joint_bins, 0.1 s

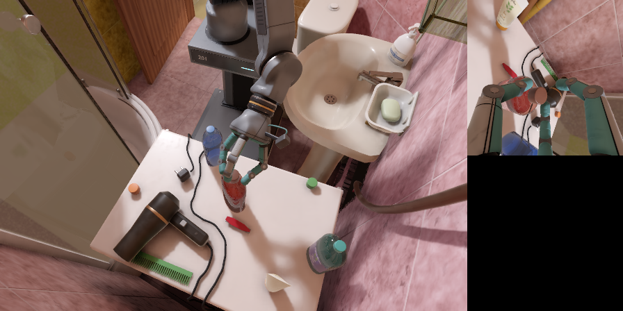R joints -35 34 112 84 -43 31, 640 230 179, 82 -13 -56, 14 -90 41, 45, tips 0 -31 147, 25 14 146, -27 16 146. Torso joints 539. Camera 876 327 741, -44 -18 -88, -34 94 -2

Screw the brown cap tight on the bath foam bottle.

134 126 131 92 135 142 83 128 128 128 128 128 128 128 128 128 128
